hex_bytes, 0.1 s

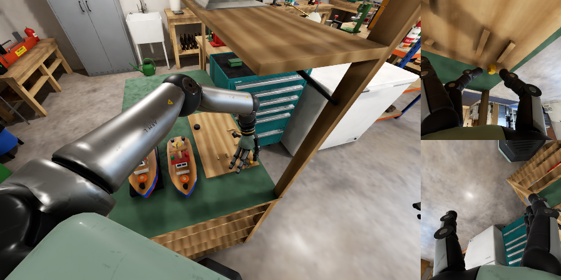R 486 331 77, -1 100 0, -93 -1 37, 126, tips 0 -75 145, 23 74 147, 0 74 147, -23 74 147. L 188 631 445, 19 92 -33, 81 4 59, 30, tips 0 25 145, 23 -103 129, 0 -23 147, -23 -103 129. Base. Head 22 47. Camera 1511, 0 74 67, 100 0 0

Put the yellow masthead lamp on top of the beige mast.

8008008008008008000008008008008008008008008008008008008008097FD8038097FD7F3C1B800800800800800800800800800800800800800800800800800
